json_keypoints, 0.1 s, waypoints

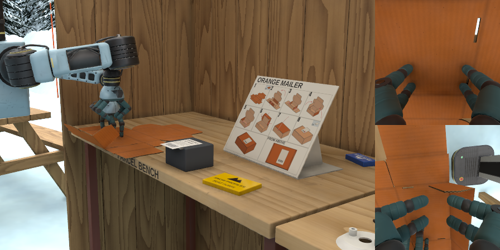R 426 -35 961, -2 1 -100, -100 9 2, 25, tips 19 -20 109, 19 21 110, -19 22 110, -19 -22 110. L 507 141 876, 0 0 -100, 1 100 0, 82, tips 18 49 131, 19 -49 131, -19 -48 131, -19 49 131. Base. Camera -294 -1544 1289, 56 80 -20, 82 -58 0
{"right": {"points": [428.2, -36.2, 1081.3, 448.3, -37.1, 960.9, 403.6, -33.1, 961.7], "thumb": [18.5, -20.0, 109.4], "index": [18.6, 21.1, 109.5], "middle": [-18.6, 21.6, 109.6], "ring": [-18.6, -21.8, 109.6]}, "left": {"points": [507.3, 140.9, 996.5, 507.7, 192.1, 876.6, 506.7, 90.2, 876.4], "thumb": [18.2, 48.8, 131.4], "index": [18.6, -49.2, 131.1], "middle": [-18.6, -48.4, 131.0], "ring": [-18.6, 48.6, 131.1]}, "base": [0.0, 0.0, 0.000]}

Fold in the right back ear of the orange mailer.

{"right": {"points": [459.3, -49.5, 1080.4, 471.3, -49.3, 959.5, 436.2, -32.9, 962.2], "thumb": [18.5, -18.0, 108.4], "index": [18.6, 18.1, 107.5], "middle": [-18.6, 17.6, 107.6], "ring": [-18.6, -18.8, 107.6]}, "left": {"points": [505.8, 141.7, 985.6, 506.8, 192.5, 865.7, 505.5, 91.4, 865.5], "thumb": [17.7, 46.6, 132.1], "index": [18.6, -51.1, 131.8], "middle": [-18.6, -48.9, 131.4], "ring": [-18.6, 48.5, 131.1]}, "base": [0.1, 0.4, 0.000]}
